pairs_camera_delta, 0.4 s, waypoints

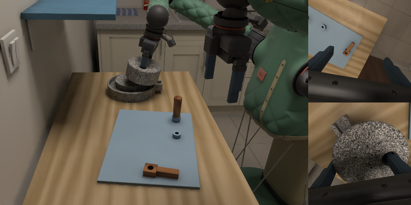R -36 -157 1164, -24 81 53, -21 49 -85, 100. L 149 -41 627, -3 87 49, 24 49 -84, 110. Camera 571, 3 -87 -49

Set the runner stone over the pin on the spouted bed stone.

R: position x=-6 y=-22 z=+30 rotation rx=-0.2 ry=-16.7 rz=-7.3 grip=-40 | L: position x=+0 y=-1 z=+0
